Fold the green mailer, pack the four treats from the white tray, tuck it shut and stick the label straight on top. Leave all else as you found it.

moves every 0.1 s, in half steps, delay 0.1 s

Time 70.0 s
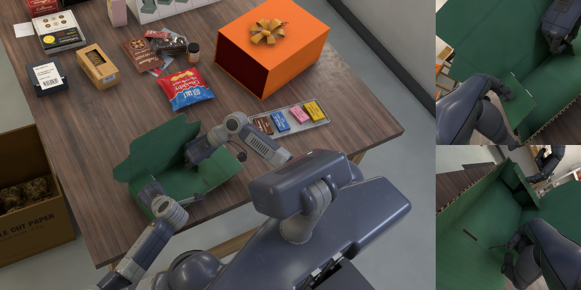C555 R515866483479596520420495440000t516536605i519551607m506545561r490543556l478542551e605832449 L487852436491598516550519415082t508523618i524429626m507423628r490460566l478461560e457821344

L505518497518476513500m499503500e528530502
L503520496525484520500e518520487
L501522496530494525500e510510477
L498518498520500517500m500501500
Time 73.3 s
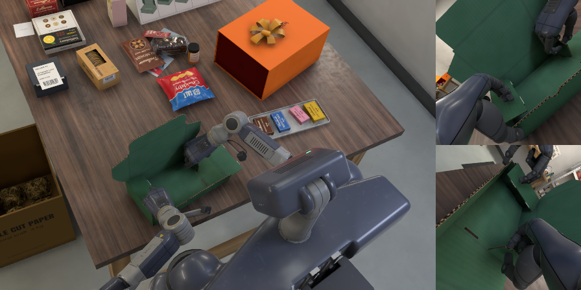C555 R514866484479596520420495440000t516537606i519551608m507545562r490543556l478542551e605832449 L489856437487596525543529414053t514496624i523432625m507424628r490460566l478461560e456819340

L498512502481508491500t500496500
L497514504474512488500e478470527
L497516504474512488500t499498500e477466531
L499512504479510491500t499500500
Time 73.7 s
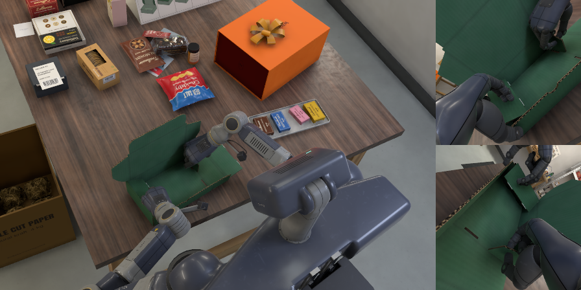C555 R514866484479596520420495440000t516537606i519551608m507545562r490543556l478542551e605832449 L489858437494599512539514409051t514494624i523432625m507424628r490460566l478461560e452814345

hold
hold
hold
R501508496 L491504503496498497500t499502500
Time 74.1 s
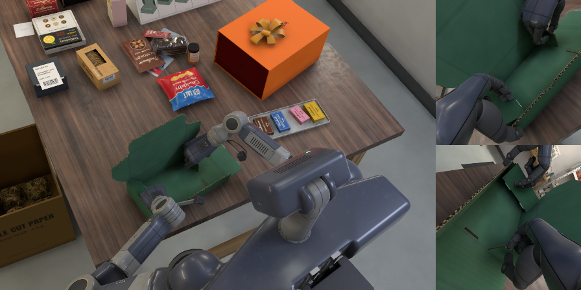C555 R514866484479596520420495440000t516537606i519551608m507545562r490543556l478542551e605832449 L489859437497600506536507407051t514494624i523432625m507425628r490460566l478461560e451812347

R501514496 L483504507492496497500t499503500
L483504505489494494500t499503500
L488506502487492494500t499501500
R500500500500500500500 L500500500500500500500t500499500
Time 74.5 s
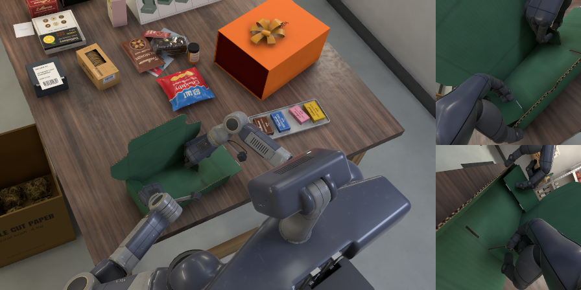C555 R514866484479595521420495440000t516537605i519551608m507545562r490543556l478542551e605832449 L487859438500600500539500408054t513498624i523432625m507426627r490460566l478461560e451811350

Lt500497500
hold
Lt500499500
hold
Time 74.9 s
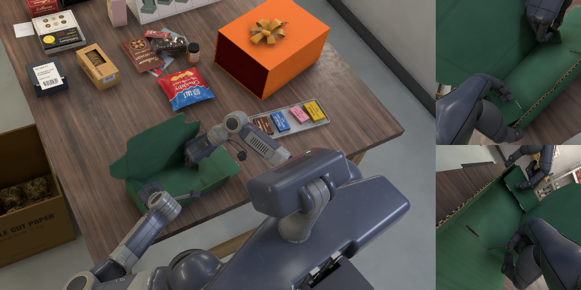C555 R514866484479595521420495440000t516537606i519551608m507545562r490543556l478542551e605832449 L487859438500600501538501408052t513496624i523432625m507425628r490460566l478461560e451811349

hold
R501506496 L496504497496498499500
R499512496500500498500 L494506499492496497500
R498514498 L500504486492510497500
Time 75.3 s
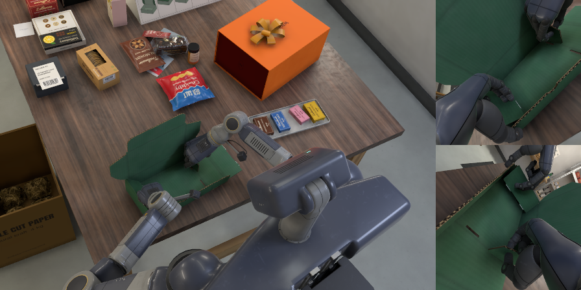C555 R514866484479595521420495440000t516537606i519551608m507545562r490543556l478542551e605833449 L487859438501600499539499408052t513496624i523432625m507425628r490460566l478461560e451811350

R500514498 L512502465496530499500
L510502463500544500500e477464454
L500502476500550500500
L494502485500552500500
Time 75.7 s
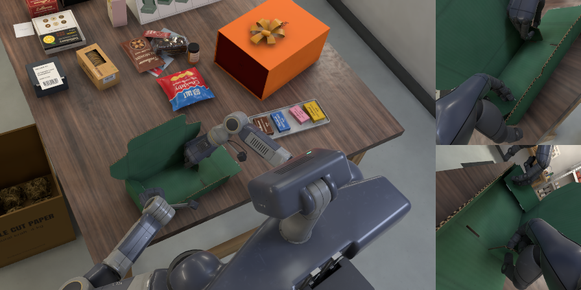C555 R514866484479595521420495440000t516537605i519551607m507545562r490543556l478542551e605833449 L488860432500600498511498401054t513496624i523432625m507422628r490460566l478461560e446804342

L494502489500552500500
L491502494502550498500
L486502502505550497500e478428501
L481500507507550497500
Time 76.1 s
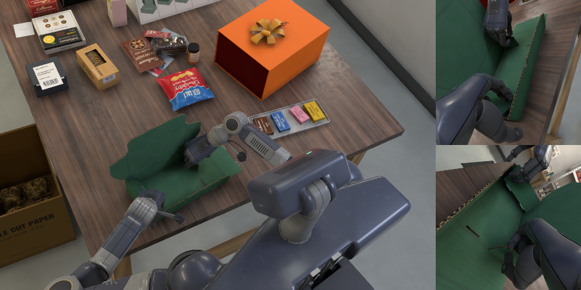C555 R514866484479595521420496440000t516537605i519551607m507545562r490543556l478542551e605833449 L486860431500600499473499404053t513496624i523432625m507424628r490460566l478461560e442791340

L480500511507548497500
L477500519507548497500
L473500528507548497500
L475500532505550497500
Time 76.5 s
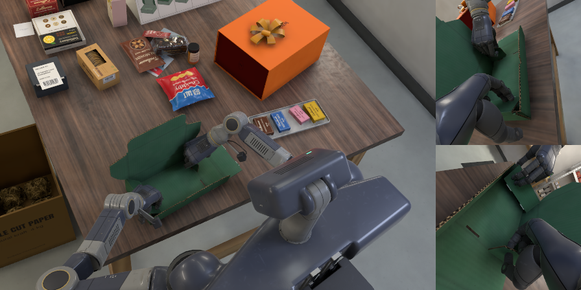C555 R514866484479595521420496440000t516537605i519551607m507545562r490543556l478542551e605832449 L481860435502600503441504419053t513496624i523432625m507424628r490460566l478461560e441789343

L475500532505548497500
L482500524502534498500
L493500509502514500500
hold
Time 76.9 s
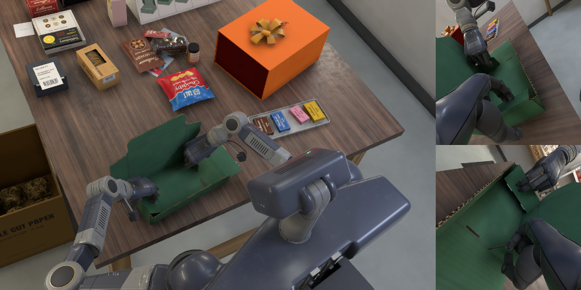C555 R514866484479595521420495440000t516537605i519551607m507545562r490543556l478542551e605832449 L478860440505600504423507436053t513496624i523431625m506425628r490460566l478461560e443795349

L500500498500500500500
L500500500
hold
Lt502497500i501500500m500503497
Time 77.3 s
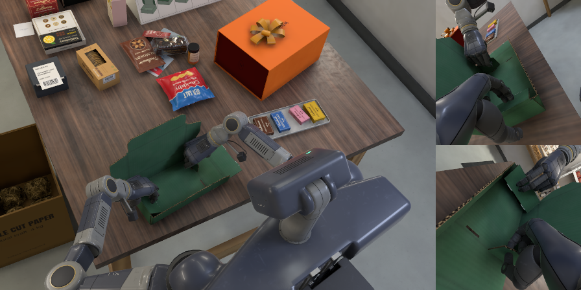C555 R514866484479595521420496440000t516537605i519551607m507545562r490543556l478542551e605832449 L478860440506600505423507436053t513496624i523431625m506425628r490460566l478461560e443795349

R500514498 L495502507499502504500t502488500
R500518498 L487506516497506506500t502486500m500502498e499488530
L487510516493506509500t501487500
L493514507490502513500t500496499i499504499m500504499r500500499
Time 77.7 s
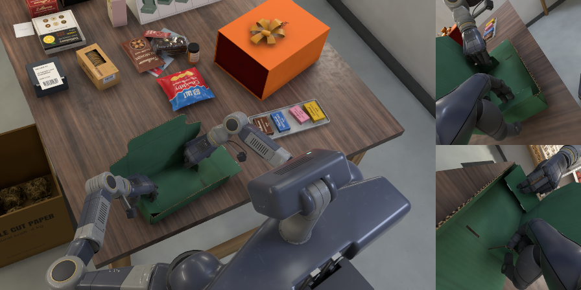C555 R514866484479595521420495440000t516537605i519551607m507545561r490543556l478542551e605833449 L476860443502600502421503439039t515482624i524429625m506427625r490460566l478461560e443793354

L496516499487500518500t500499500r500500498l501500498
L494518497482500522500t500501500r500500497
L493518495485500516500l500500498
L491518494493498509500r500499498
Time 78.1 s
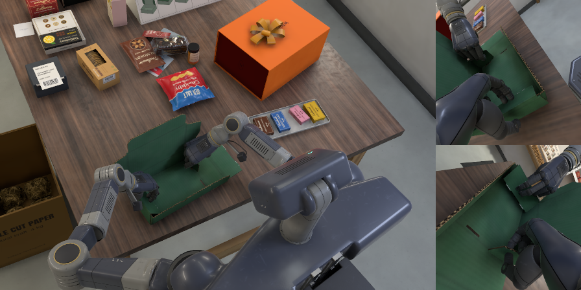C555 R514866484478595521420495440000t516537605i519551607m507545561r490543556l478542551e605833449 L476861443491599493421489439036t515482624i524431625m507429624r490460564l479461558e443787361

Ll500500499
hold
Lr500500499
Ll500499499
hold
L487520490501502508500
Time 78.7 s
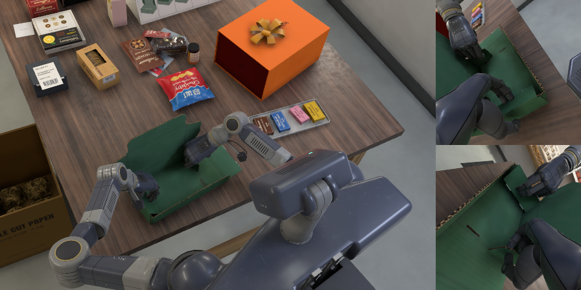C555 R514866484479595521420495440000t516537605i519551607m507545561r490543556l478542551e605833449 L476861443490599493422488439037t515482624i524431625m507429624r490459562l478460556e443787361

L486524488505502517500l501500500
L484528485508502524500r500500501
L482530485510502524500l500501501e495482493
L480530485505502519500
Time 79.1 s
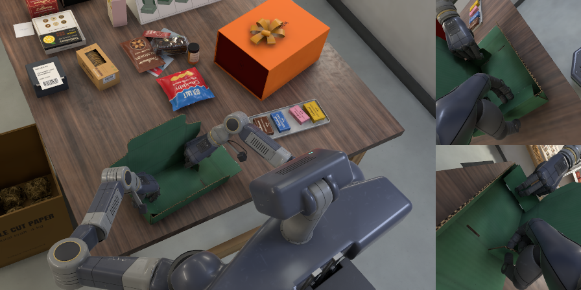C555 R515866484478595521420495440000t516537605i519551607m507545561r490543556l478542551e605832449 L477862443481598501422485439038t515482624i524429625m507428624r490459562l479460556e442784359

hold
hold
hold
hold
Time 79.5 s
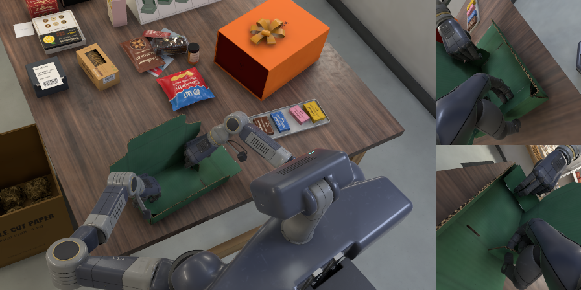C555 R515866484478595521420495440000t516537605i519551607m507545561r490543556l478542551e605832449 L477862443477597505422484440039t515482624i524427625m507428624r490459563l478461557e442783358

hold
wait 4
L481522491492498501500
L485518496489498494500
L488516498487498492500
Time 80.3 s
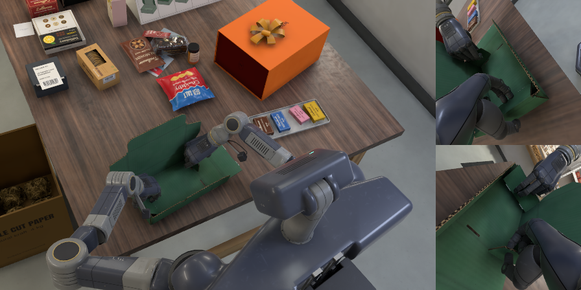C555 R514866484479595521420495440000t516537605i519551607m507545561r490543556l478542551e605832449 L477863443481598502422486440039t515482624i524428625m507428624r490459563l478461557e442785359

L492512499489498492500
L492510497493498495500
hold
L493510495
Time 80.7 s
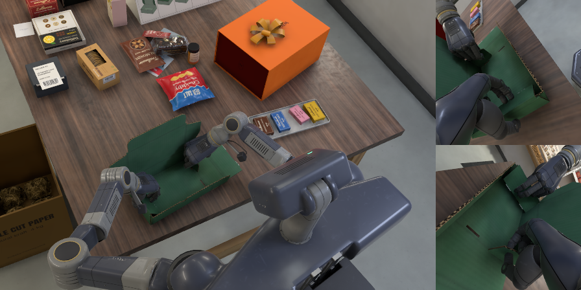C555 R514866484479595521420495440000t516537605i519551607m507545561r490543556l478542551e605833449 L477863444486599498421488440037t515482624i524430625m507429624r490459563l478461557e443787360

hold
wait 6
Lt499511500i497508501m497509502
Lt497518500m496509502
Lt498516500m497508501
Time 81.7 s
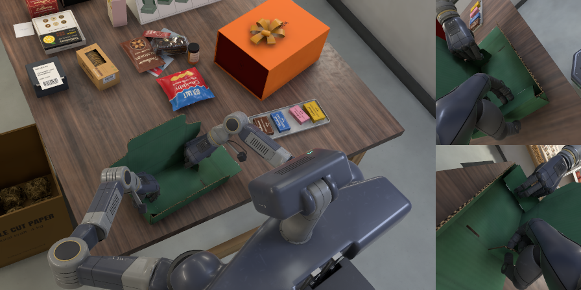C555 R514866484479595521420495440000t516537605i519551607m507545561r490543556l478542551e605833449 L477863444486599498421487440043t514491624i521434626m504432626r490459563l478461557e443787360

Li499503499
L491510494m500506499
hold
Li500502500
Li499503500
Li499504500
Li499504500m500506498
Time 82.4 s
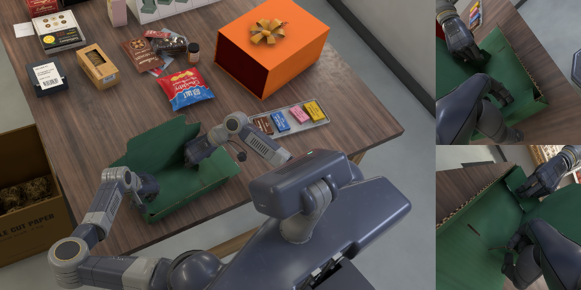C555 R514866484479595521420495440000t516537605i519551607m507545561r490543556l478542551e605833449 L477863444486599498421488440051t513500624i520435627m503433627r490459563l478461557e443787360

Li499504500
Lm501507498
L491508494498496500500m500507499
R500522498 L501496494498490490500m500508499
R500524498 L512484490499482480500i500503499m499509499
L518482476505468481500i500502500m500509499e491498454
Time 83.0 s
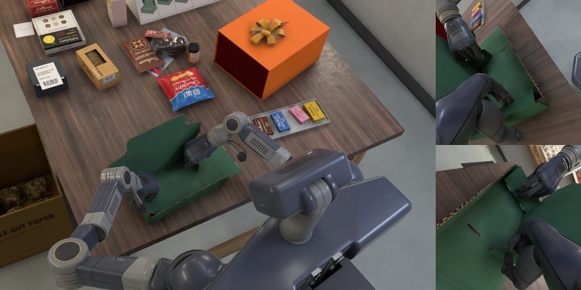C555 R514866484478595521420495440000t516537605i519551607m507545561r490543556l478542551e605833449 L478862443491600497423491436048t513500624i519437627m502436627r490459563l478461557e443788358

R500524498 L522486465508454487500i500504499m499505500
L524492463507448493500m499504500
L528498466503448496500m499506500e492470462
L526502474500450498500e498496473
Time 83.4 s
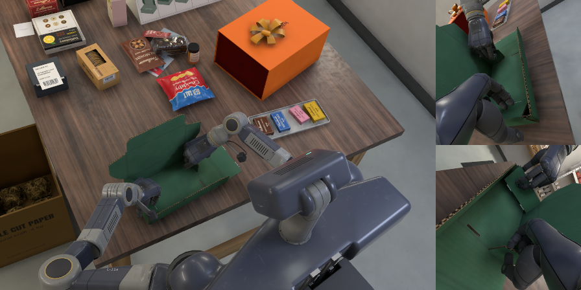C555 R514866484478595522420495440000t516537605i519551607m507545561r490543556l478542551e605833449 L483859437500600501448501415044t513500624i519441626m500439628r490459563l478461557e440782347

L523504479500450498500m501507499e504530472
L518502487500448498500m502508499e513564472
L508502499500442500500
L500502510500440500500
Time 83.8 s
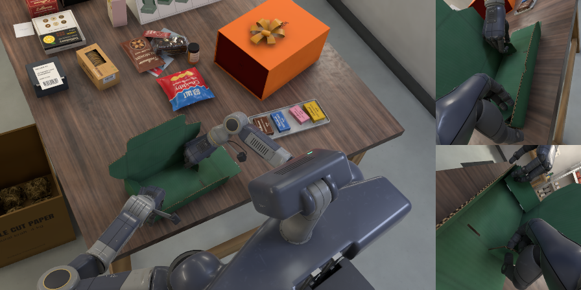C555 R514866484478595521420495440000t516537605i519551607m507545561r490543556l478542551e605833449 L488859433501600502483502401044t513500624i519442626m499441630r490459563l478461557e443794342

L496502515498442500500m502507499
L491502519498446502500m501507499
L489502520498450502500e524544538
L487504520500458502500m500504499e518530537
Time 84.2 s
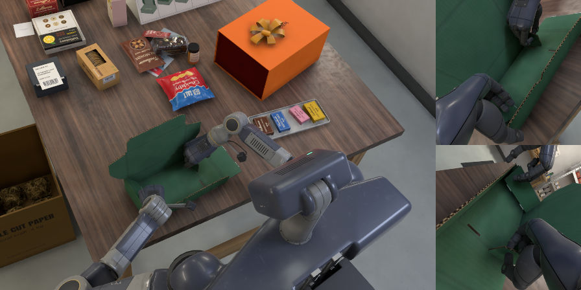C555 R514866484478595521420495440000t516537605i519551607m507545561r490543556l478542551e605833449 L488858437500600502523502403040t513500624i519442626m501447629r490459563l478461557e448808347

L485504520500474502500
L485504516498486502500m500499501
L490506511494492501500
L493510507488494500500t500498500
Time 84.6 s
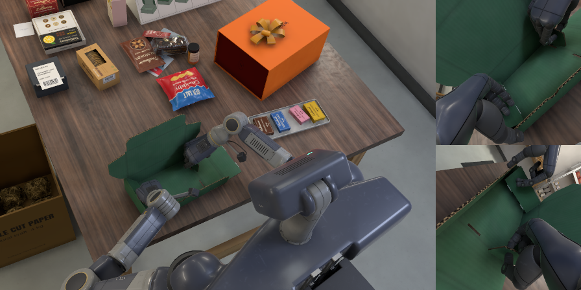C555 R514866484479595521420496440000t516537605i519551607m507545561r490543556l478542551e605833449 L485859441499600501540501408039t513501624i519442626m502453627r490459563l478461557e450810352

L493514505482494499500
L490516502480492501500
L490516500480488501500t499497501
L486516498480488499500t500494502
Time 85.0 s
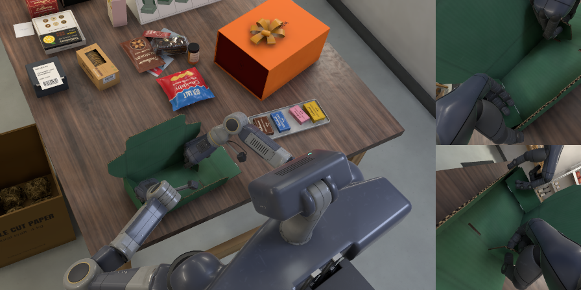C555 R514866484478595521420495440000t516537605i519551607m507545561r490543556l478542551e605833449 L484861441499599489545490411039t513501624i519442626m502453627r490459563l478461557e451808360

L485516496480490499500t500491502
L485514492484492499500
Lt501492500
Lt501490500
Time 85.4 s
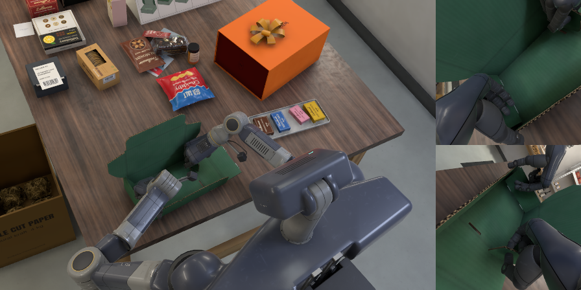C555 R514866484478595521420495440000t516537605i519551607m507545561r490543556l478542551e605833449 L484861441501598478550481416042t511504624i519442626m503453627r490459563l478461557e452807364

Lt502488500
Lt501489500
Lt499500500
Lt499506500
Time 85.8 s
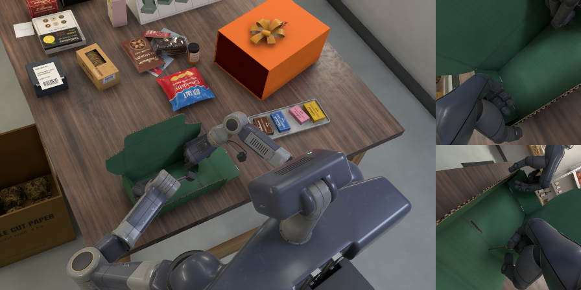C555 R514866484479595521420496440000t516537605i519551607m507545561r490543556l478542551e605833449 L483862440501597478551480416031t513493624i519442626m502453627r490459563l478461557e452807364

Lt498511500m500501500
Lt497516498m500501500
Lt497515497m500499500
Lt498512497m500499500
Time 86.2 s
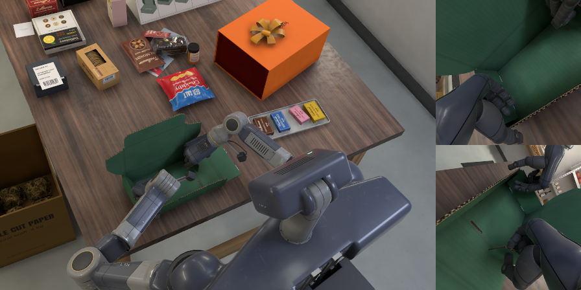C555 R514866484479595521420495440000t516537605i519551607m507545561r490543556l478542551e605833449 L482862440501597478551480416045t510507623i519442626m503454627r490459563l478461557e452807364

hold
hold
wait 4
R500526498 L499502496502526498500
R500528498 L499502492506554499500e479484454
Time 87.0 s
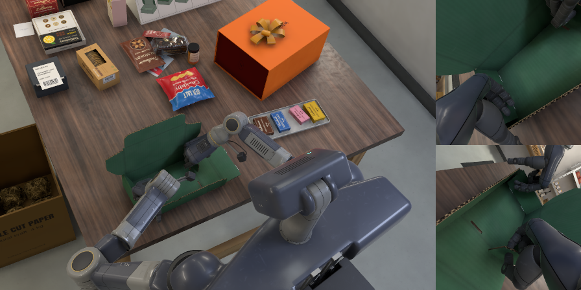C555 R514866484478595521420495440000t516537605i519551607m507545561r490543556l478542551e605833449 L483862440501597478549480415054t508516621i519442626m503454626r490459563l478461557e451807362

L497502491510566498500e476478446
L493502493510568498500e476476444
L491504494509570495500e479472452
L490504498509570495500e482468463
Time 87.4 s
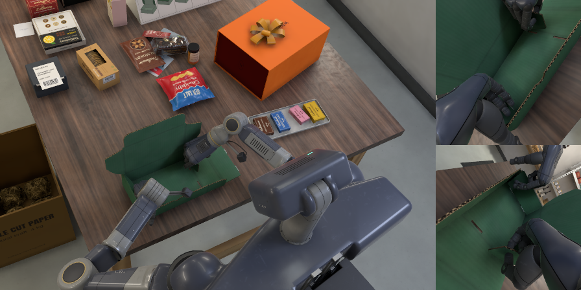C555 R514866484478595522420495440000t516537605i519550607m507546561r490543556l478542551e605832449 L482862439493599486503486401053t508516621i519442626m503455626r490459563l478461557e446802352

L485504504509568493500
L480502509507568493500
L475502516507568493500
L475502520506566491500
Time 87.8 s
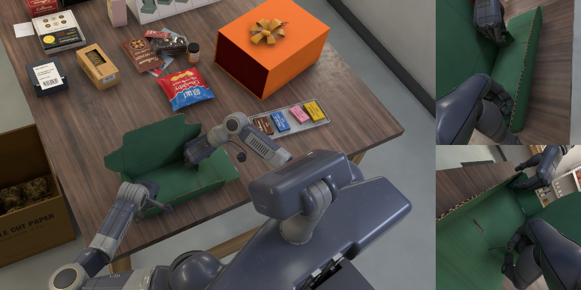C555 R514866484478595522420495440000t516537605i519550607m507546561r490543556l478542551e605832449 L480863440493600495454492411054t508516621i519442626m503453627r490459563l478461557e444797350

L474500524504568488500
L474500526504568488500
L483500520503548492500
L493500509503520496500
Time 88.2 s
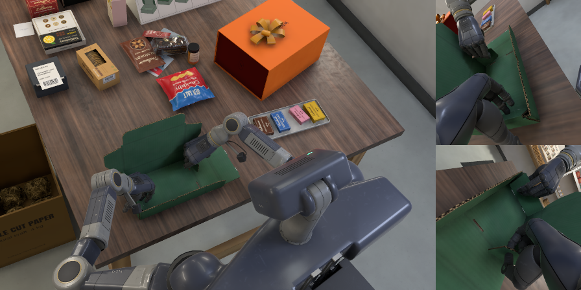C555 R514866484479595522420496440000t516536605i519550607m507546561r490543556l478542551e605832449 L475863445499600499418499443055t508516621i519442626m502451628r490459563l478461557e447800359

hold
hold
Lt501493503
Lt504480503
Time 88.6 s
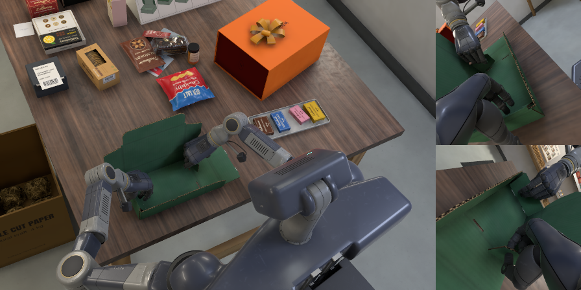C555 R514866484478595522420496440000t516536605i519550607m507546561r490543556l478542551e605832449 L474863445500600500416500446055t508516621i519442626m502451628r490459563l478461557e447801359

Lt505472504
Lt506461502
Lt505468500
Lt504475498
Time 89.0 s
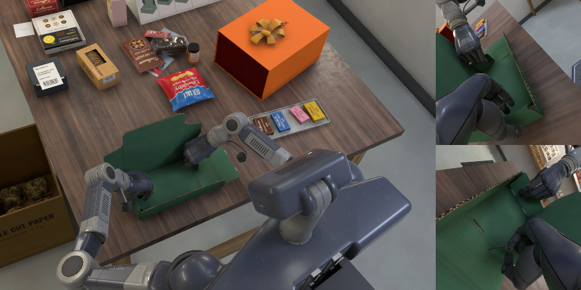C555 R514866484478595522420496440000t516536605i519550607m507546561r490543556l478542551e605832449 L474863445500600500416500446024t514485626i519442626m502451628r490459563l478461557e447801359

Lt505464493
Lt505462491
Lt505463490
Lt505466491m502508497
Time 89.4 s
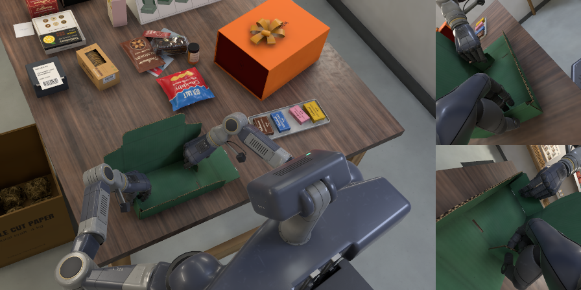C555 R514866484479595522420496440000t516536605i519550607m507546561r490543556l478542551e605832449 L472863444499600500416499446018t514477627i519442626m501446630r490459563l478461557e447800358

Lt505468491m502510496
R504528501
hold
hold
L503506505501504506500t501487498i505505500m504507496r500500503l501500503
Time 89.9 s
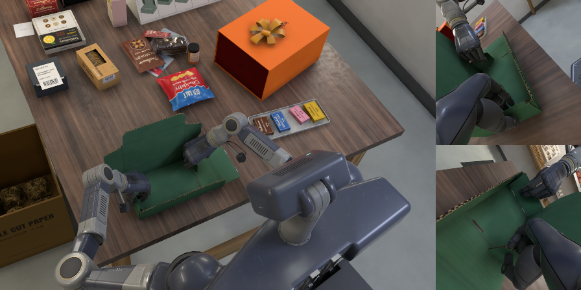C555 R514866484479595522420496440000t516536605i519550607m507546561r490543556l478542551e605832449 L472863444499600500416499446018t514477627i519442626m501446630r490459563l478461557e447800358

L496512499500506514500m505506496
L486516496499506518500i503506500
L481518491499506518500t500481496i500504499m501511494
L483516491498504512500t502467489i497512494m498520489r500500498l500500498e494488497
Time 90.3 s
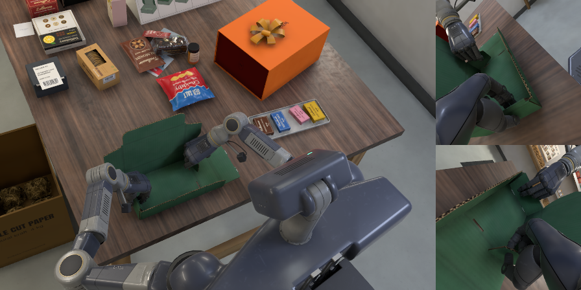C555 R514866484478595522420495440000t516537605i519550607m507546561r490543556l478542551e605832449 L471864444489599501414491450013t516473626i524445627m507444629r490459566l479461560e446798359

Lt504456479i495520489m497528483r500500497
Lt505455476i494523487m496531480l501500497
Lr500500497l501500497
Lt505458477r500500497
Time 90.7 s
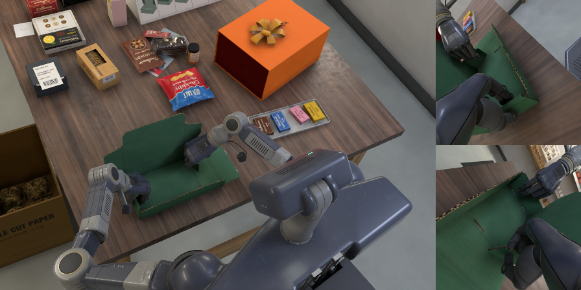C555 R514866484478595522420495440000t516536605i519550607m506546561r490543556l478542551e605832449 L470864444486599501414489451006t516466625i525446625m507445628r490459563l479461557e446797359

Lt505458478i494522489l500500498
Lr499500497l500500498
hold
L490512496496500501500i495522488r500499497l500499498
